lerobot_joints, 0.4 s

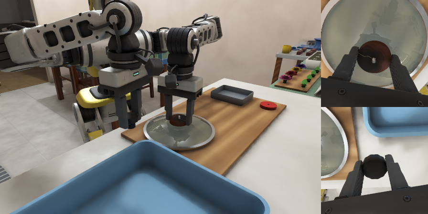R joints 102 29 -84 72 97 -104 -160, 525 -163 111, 0 0 -100, 43 -90 0, 36. L joints 105 7 -99 69 106 -89 -4, 495 -2 54, 0 0 -100, -91 -42 0, 52. Torso joints 235. Base. Camera 931 -342 339, -77 49 -42, 54 84 -1
{"right_j1.pos": 102.0, "right_j2.pos": 28.5, "right_j3.pos": -84.2, "right_j4.pos": 72.1, "right_j5.pos": 97.0, "right_j6.pos": -104.2, "right_j7.pos": -160.3, "right_grip.pos": 33, "left_j1.pos": 104.9, "left_j2.pos": 7.2, "left_j3.pos": -98.9, "left_j4.pos": 69.4, "left_j5.pos": 106.4, "left_j6.pos": -88.9, "left_j7.pos": -4.1, "left_grip.pos": 47, "t1.pos": 235.3, "forward.pos": 0.0, "left.pos": 0.0, "turn_left.pos": 0.0}

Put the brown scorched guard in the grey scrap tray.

{"right_j1.pos": 102.0, "right_j2.pos": 28.6, "right_j3.pos": -84.2, "right_j4.pos": 72.2, "right_j5.pos": 97.0, "right_j6.pos": -104.2, "right_j7.pos": -160.3, "right_grip.pos": 0, "left_j1.pos": 105.7, "left_j2.pos": 6.9, "left_j3.pos": -98.1, "left_j4.pos": 68.5, "left_j5.pos": 106.8, "left_j6.pos": -90.1, "left_j7.pos": -4.5, "left_grip.pos": 38, "t1.pos": 235.4, "forward.pos": -0.2, "left.pos": -0.1, "turn_left.pos": 0.0}
